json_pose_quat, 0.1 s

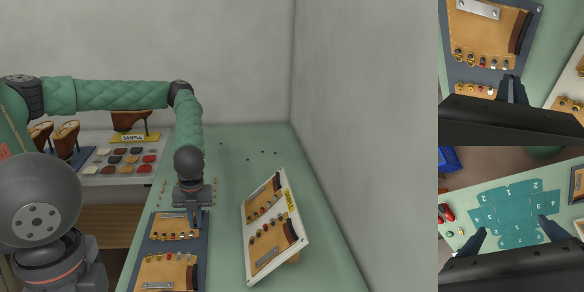R 548 -541 323, 0 0 -100, 0 100 0, 110. L 628 6 70, 1 1 -100, 100 0 1, 11. Base. Camera 734 -809 707, -3 90 -43, 100 1 -4
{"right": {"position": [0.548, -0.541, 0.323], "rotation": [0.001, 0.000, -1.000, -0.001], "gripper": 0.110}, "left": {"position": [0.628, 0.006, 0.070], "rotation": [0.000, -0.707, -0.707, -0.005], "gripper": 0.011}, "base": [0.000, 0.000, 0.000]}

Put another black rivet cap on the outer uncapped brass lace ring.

{"left": {"position": [0.575, -0.034, 0.070], "rotation": [0.001, -0.708, -0.707, -0.002], "gripper": 0.000}}
